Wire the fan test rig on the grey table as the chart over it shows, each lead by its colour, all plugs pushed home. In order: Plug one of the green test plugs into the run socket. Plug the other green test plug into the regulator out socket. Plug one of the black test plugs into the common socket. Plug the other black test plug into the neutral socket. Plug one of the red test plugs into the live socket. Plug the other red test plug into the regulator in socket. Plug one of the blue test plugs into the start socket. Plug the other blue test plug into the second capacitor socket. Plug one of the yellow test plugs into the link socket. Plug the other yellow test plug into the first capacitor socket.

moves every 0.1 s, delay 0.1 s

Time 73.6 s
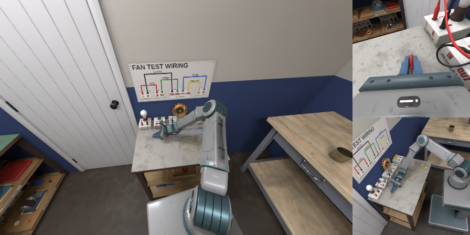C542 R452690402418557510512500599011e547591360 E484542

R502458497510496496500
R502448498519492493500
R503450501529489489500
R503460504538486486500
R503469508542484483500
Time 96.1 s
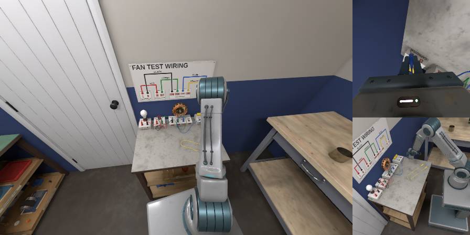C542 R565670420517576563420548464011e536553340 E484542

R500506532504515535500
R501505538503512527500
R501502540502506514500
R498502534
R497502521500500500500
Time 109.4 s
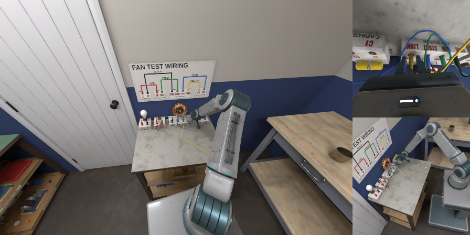C542 R528678439477579557407500462028e559570347 E484542

hold
hold
R503493492
R507485481
R514476464499499498500
R520472451496498494512
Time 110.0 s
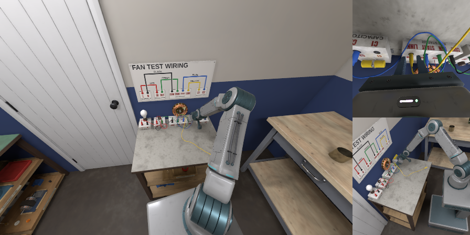C542 R530674433477579557407501462028e560566344 E484542

R522475443490496484500
R522481441484494475500
R521485442479492471500
R524488441475491470500
R527492441473490470500e465486490
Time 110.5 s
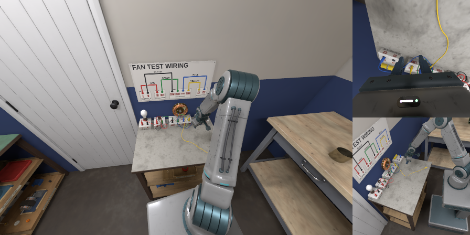C542 R542663403505594534416523450040e545543328 E484542

R526495443471490471500e474495498
R525500445468490473500
R523505447465490475500
R522510452464491477500
R520514459464493479500
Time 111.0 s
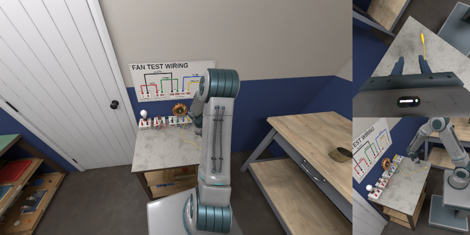C542 R555663374548587487441521422040e531541328 E484542

R516519468471495484500
R512522477479497490500
R508517487489499495500
R504511494496500498500
R501505498
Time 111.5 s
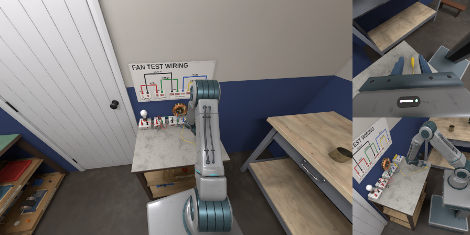C542 R562672361565565461448500414040e527556343 E484542

hold
hold
hold
R503507498500500500484
R506516496
R508525494
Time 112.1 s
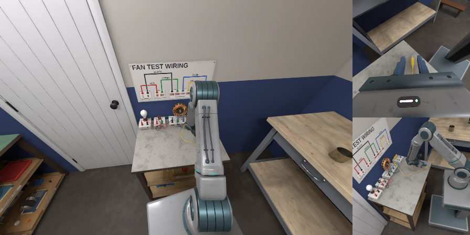C542 R562675360566564461448500414024e527558345 E484542

R507531494500501500500
R505530495
R503524498
R502515499e503513508
R501508500
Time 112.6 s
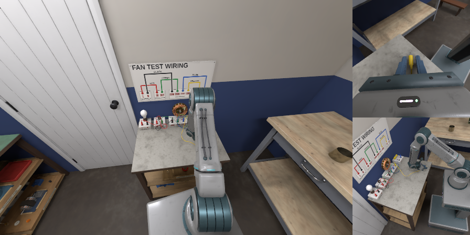C542 R565689358565564460447500415024e527569352 E484542

R500503500500500500500
hold
hold
R500501500500500500476
hold
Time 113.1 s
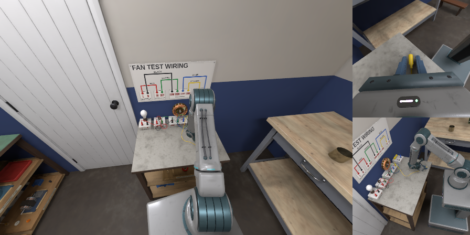C542 R566690358566564460448500415024e527571353 E484542

hold
hold
hold
hold
R500490501
R499478503502500501500
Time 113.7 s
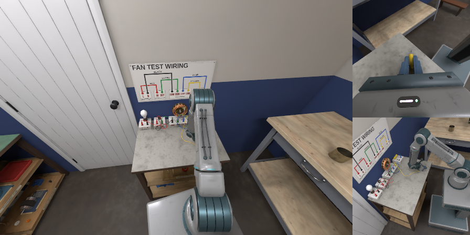C542 R565690358566564460448500415011e527571353 E484542

R498464511509501502500
R496456521519503504500
R495462530529506507500
R494474535536509511500
R494484541538510514500
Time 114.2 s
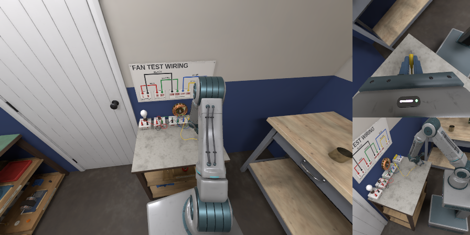C542 R564672369558579480442523422011e529552340 E484542

R493490545537511517500
R492495549535512520500
R491499553534512522500
R491503555531512524500
R491506556528512526500
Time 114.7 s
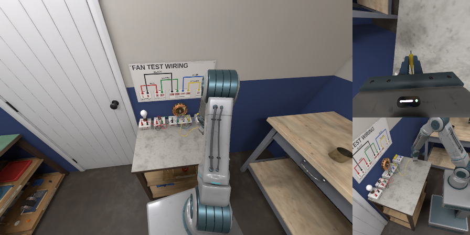C542 R559668394528592528416538461011e532542329 E484542

R492508557526511527500
R492508559524510527500e535525519
R491508562518507522500e538531521
R492507563511504516500e537535521
R493506556506502509500e529533519
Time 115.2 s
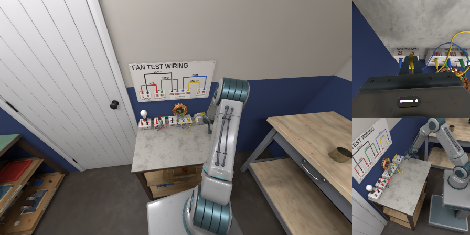C542 R555671426498580560401507487011e547553338 E484542

R495504544
R497502527
R498501513
R499501505
hold
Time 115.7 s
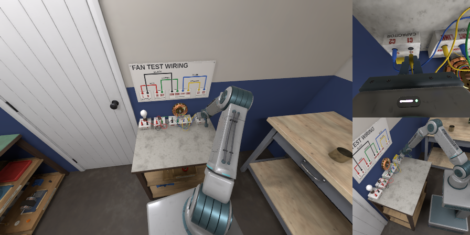C542 R552673442494577563401503488011e558565344 E484542

R500501500
hold
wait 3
R500501500
R500502500500500502500
R501504501
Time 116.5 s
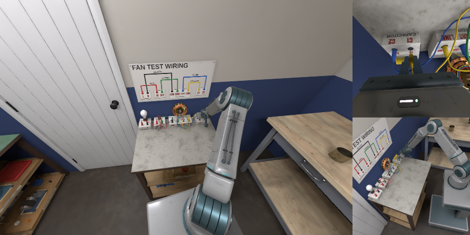C542 R552673442494577563401502488011e558565344 E484542

R502505501
R499505500
R499505500
R500506500
R500507499
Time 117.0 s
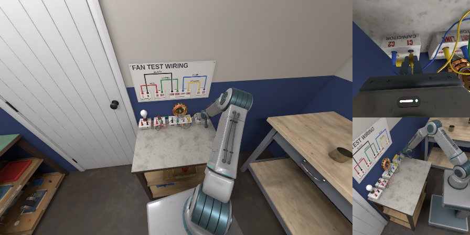C542 R553675443493577563401501488011e559567345 E484542

R500508499
R500510500
R500509499
R500511499
R500513499
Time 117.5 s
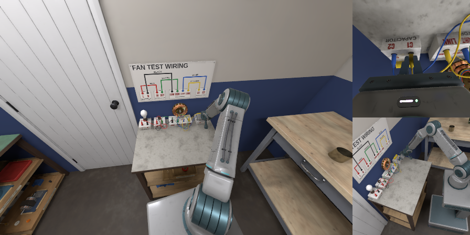C542 R553677443493576564401501488011e558568347 E484542

R500513500
R500501501500500500500
R500501500499500500500
hold
R500501500499500500500
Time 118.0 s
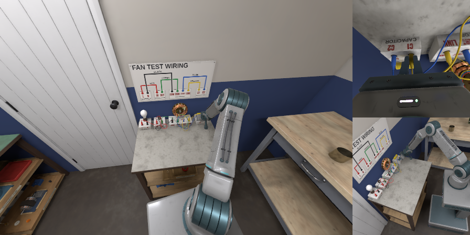C542 R553678443493576564401501488011e557568347 E484542

hold
hold
R500500499499500500500
R500499499
hold
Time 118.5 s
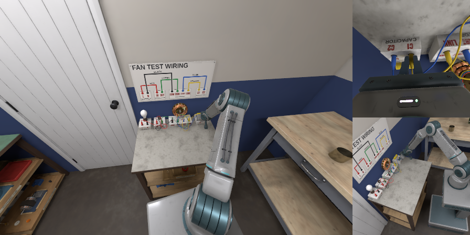C542 R553678443493577564401501488011e558569346 E484542

hold
R500499499499500500517
R500500499
hold
R499500500
hold
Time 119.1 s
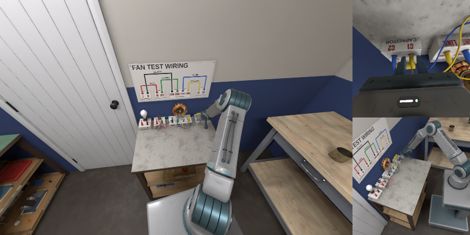C542 R553678442493577563401501488028e559569346 E484542

hold
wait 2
R500493493
R499484484
R492471472502497501500
R484463462503494501540
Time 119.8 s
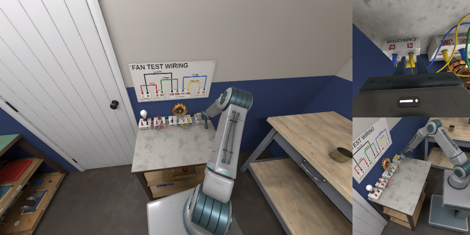C542 R553675439493577563401501488028e558565344 E484542

R475462457505489502540
R468466457507486503540
R472474462507486503519
R480480469506488502500
R490488480503493502500
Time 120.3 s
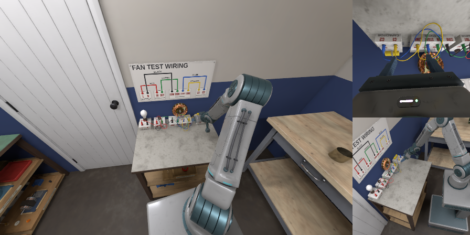C542 R541657418478570568405500469080e556546327 E484542

R497494490501497501500
R499498496
hold
hold
hold
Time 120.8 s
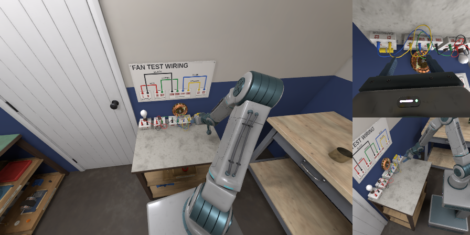C542 R538654412473568568407500463080e557543322 E484542

hold
hold
hold
hold
hold
